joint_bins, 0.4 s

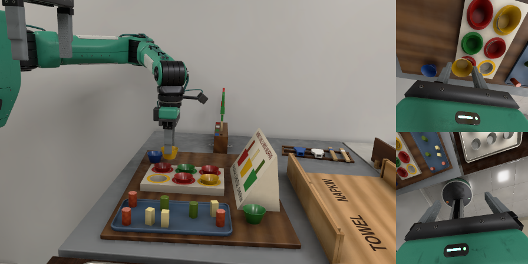R joints 116 44 -84 116 -62 103 -103, 444 -170 365, 0 0 -100, 0 -100 0, 110. L joints 92 49 -99 110 89 -82 68, 550 230 96, 0 0 -100, 13 -99 0, 50. Torso joints 648. Base. Camera 786 -683 386, -16 95 -25, 98 18 4

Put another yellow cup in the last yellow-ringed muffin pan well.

127 128 128 129 127 127 128 255 123 97 132 125 126 128 162 109 130 128 128 128
